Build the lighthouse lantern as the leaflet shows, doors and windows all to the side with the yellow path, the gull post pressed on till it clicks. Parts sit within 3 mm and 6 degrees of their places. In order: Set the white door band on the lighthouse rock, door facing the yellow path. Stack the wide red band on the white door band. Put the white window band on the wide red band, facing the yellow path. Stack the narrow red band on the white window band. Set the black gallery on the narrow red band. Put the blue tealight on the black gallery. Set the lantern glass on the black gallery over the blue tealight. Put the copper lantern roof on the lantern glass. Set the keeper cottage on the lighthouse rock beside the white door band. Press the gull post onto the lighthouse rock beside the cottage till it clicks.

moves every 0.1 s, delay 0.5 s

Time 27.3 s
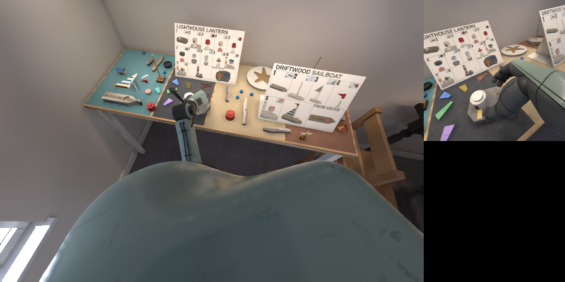C563 R474670402463572559585500553072t520511649i531603650m508602650r487548579e488660270 E468563

Rt500504500
R499501501t500499500i500495500m500495500
Ri500495500m500495500
Ri500495500m500495500
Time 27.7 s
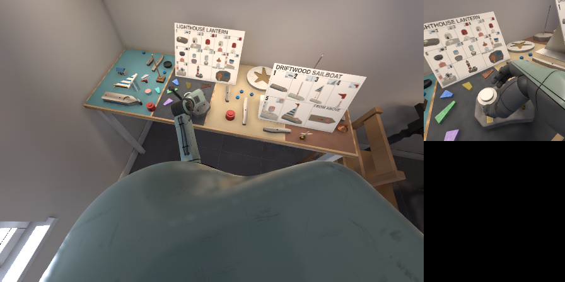C563 R469679413463572559585500553061t520518649i531598650m508598650r487548578e486657278 E468563

Ri500494500m500501500
Ri500494500m500501500
Rt500502500i500499500m500498500
Rt500508499i499497499m500495499r500500498
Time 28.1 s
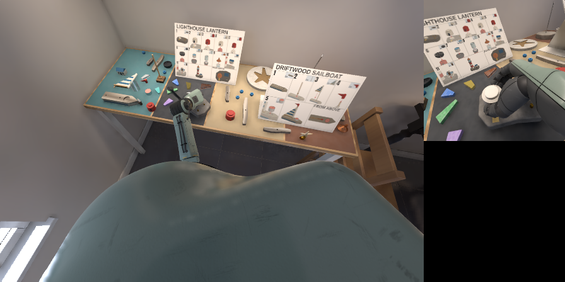C563 R467682415463572559585500553056t520518649i531593650m508593650r487549580e485656280 E468563

R499499500t501514498i499495498m500492498r500500496
R500493500500499500500t501517498i499492498m499492497
R500486500500497500500m499492498r500500496
R501488500500494500500i499491499m500491498r500500497
R502494501500491500500t501516498r500500497
R503499502500488500500r500501497
